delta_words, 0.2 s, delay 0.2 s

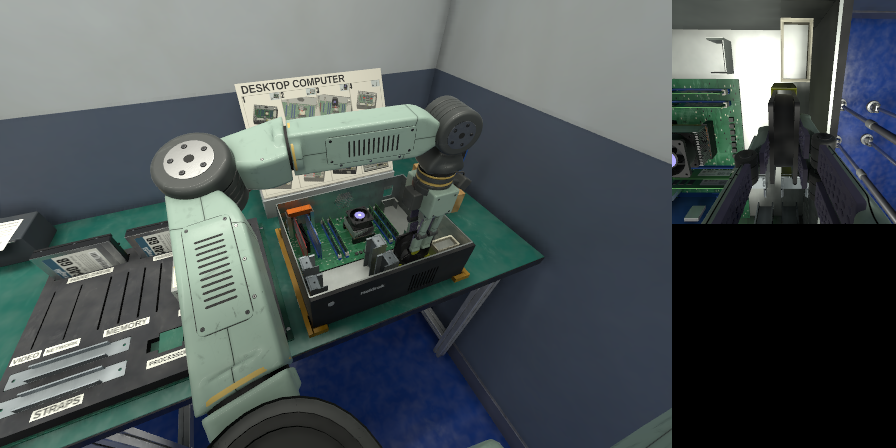R 172 417 393, 0 100 0, 37 0 -93, 23. Base. Camera 513, 0 69 72, 100 0 0

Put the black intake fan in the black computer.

R down 43 close 13 B500500500
